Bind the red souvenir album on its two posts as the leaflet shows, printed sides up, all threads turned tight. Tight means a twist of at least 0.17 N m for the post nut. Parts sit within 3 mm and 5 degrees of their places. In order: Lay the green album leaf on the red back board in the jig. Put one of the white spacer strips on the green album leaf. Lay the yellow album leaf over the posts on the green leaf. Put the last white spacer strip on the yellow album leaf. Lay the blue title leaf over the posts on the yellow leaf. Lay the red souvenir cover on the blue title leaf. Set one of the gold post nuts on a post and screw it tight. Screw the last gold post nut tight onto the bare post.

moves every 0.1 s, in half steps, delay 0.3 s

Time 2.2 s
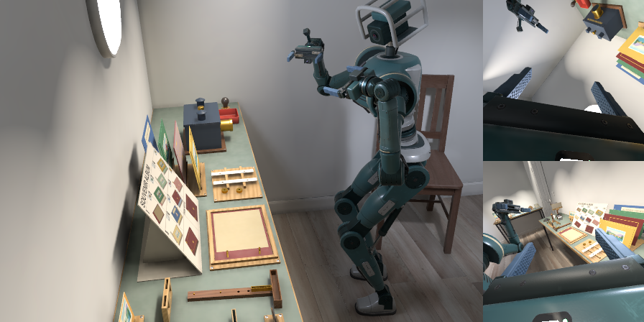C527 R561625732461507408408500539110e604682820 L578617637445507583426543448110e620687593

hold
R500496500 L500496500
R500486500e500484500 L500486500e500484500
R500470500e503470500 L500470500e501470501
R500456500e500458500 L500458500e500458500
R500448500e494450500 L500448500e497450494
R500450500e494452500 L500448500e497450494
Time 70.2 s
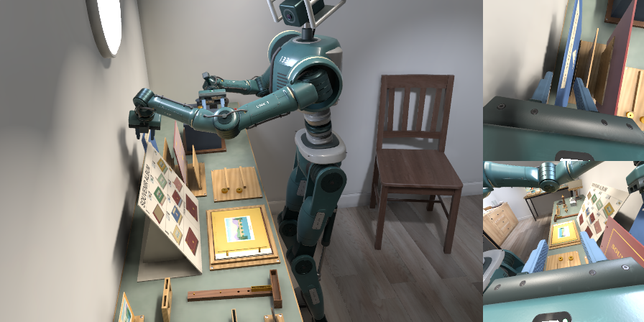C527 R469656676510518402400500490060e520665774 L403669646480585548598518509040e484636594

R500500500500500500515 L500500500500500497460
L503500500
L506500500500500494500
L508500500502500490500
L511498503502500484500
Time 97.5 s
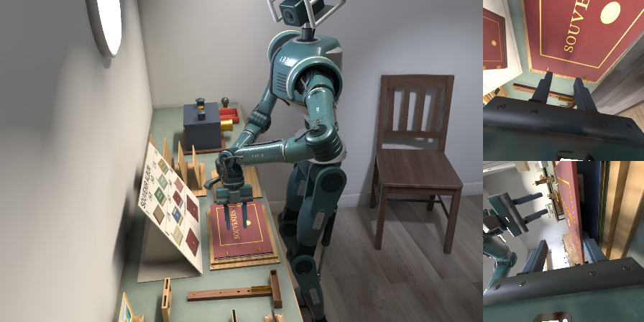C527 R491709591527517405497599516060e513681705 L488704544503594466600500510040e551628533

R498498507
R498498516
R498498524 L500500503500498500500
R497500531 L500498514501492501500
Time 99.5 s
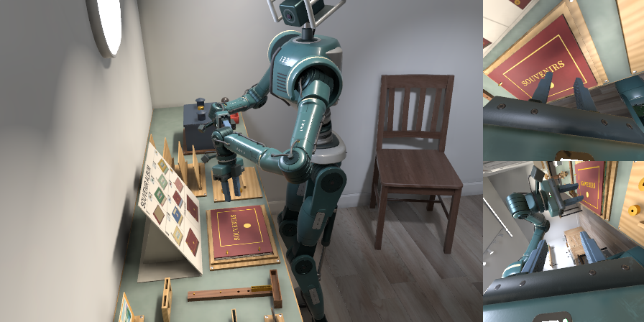C527 R484673647527517405497599517060e512673759 L484704590509598484561507579040e533651545

R507446557 L501514571506464506500e477524531
R511460537 L509518569507464507500
R511474520 L514518570507462507500
R507488507 L517520570507462507500
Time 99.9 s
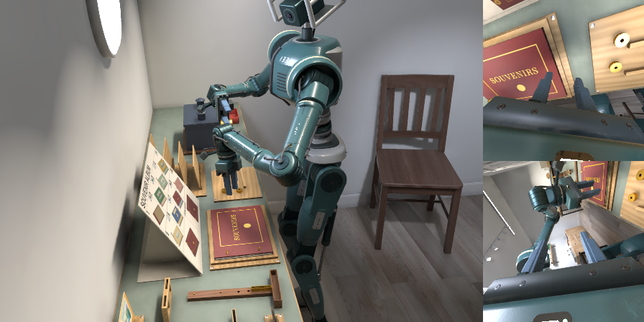C527 R484659664527517405497599517060e515663772 L484707606508599490537506593040e528658552

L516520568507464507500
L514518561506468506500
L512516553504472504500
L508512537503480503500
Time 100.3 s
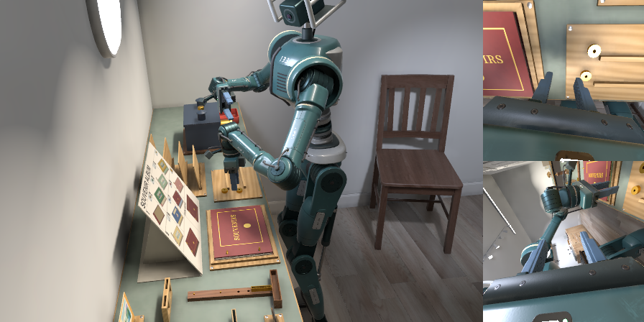C527 R485654668528517405497599516060e517660777 L487711621504600497510503599040e526666560

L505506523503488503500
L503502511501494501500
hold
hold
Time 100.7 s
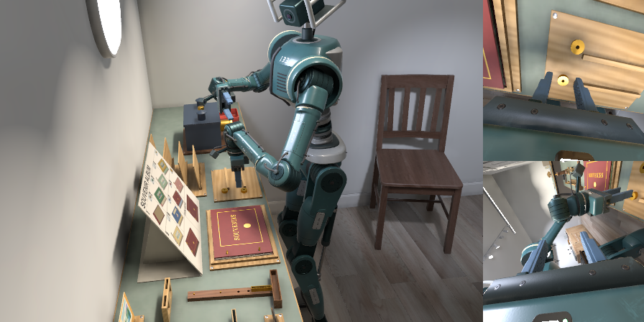C527 R485654668528516405497599516060e516660777 L489714631501600500492500600040e527672568

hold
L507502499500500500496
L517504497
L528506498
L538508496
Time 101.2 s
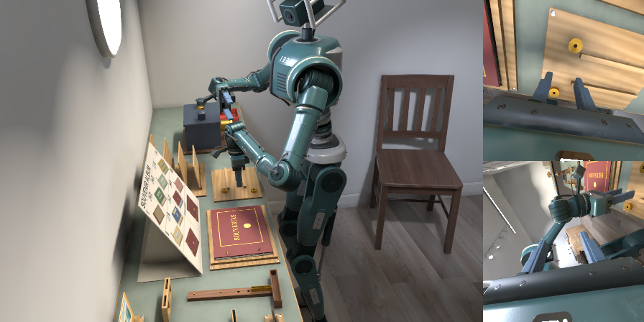C527 R485654668528516405497599516060e516660777 L489714632500600500490500600040e528673569

L544510497
L544512497
L537514498
L527518499
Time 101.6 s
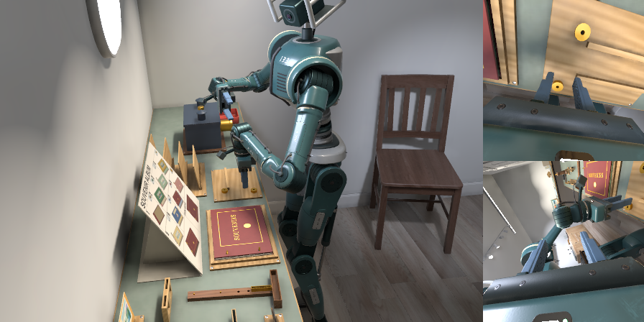C527 R485654668528516405497599516060e516660777 L496716631500600500490500600036e531674567

L514524500
L506526500
L500522500
L500514500
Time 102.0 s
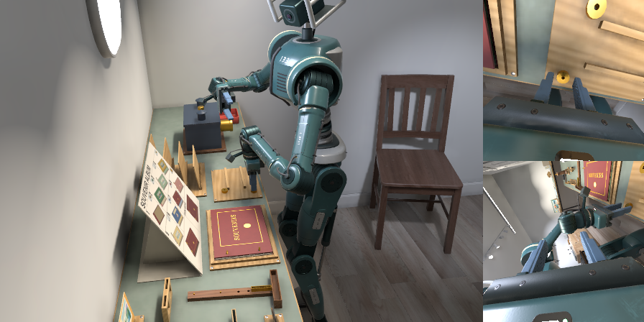C527 R485654668528516405497599516060e516660777 L503719631500600500490500600036e537674565

L500506500
L500502500
hold
hold
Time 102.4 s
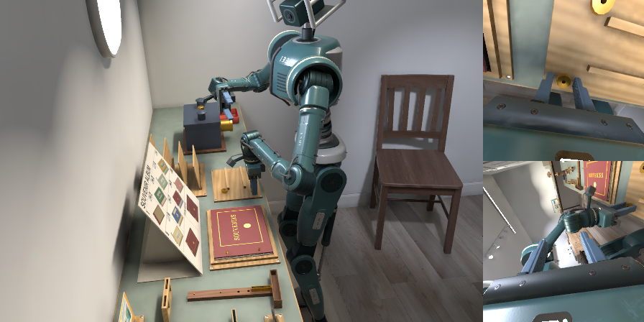C527 R485654668528516405497599516060e516660777 L503723631500600500490500600036e539675565

L500500500500500500464
hold
hold
hold
hold
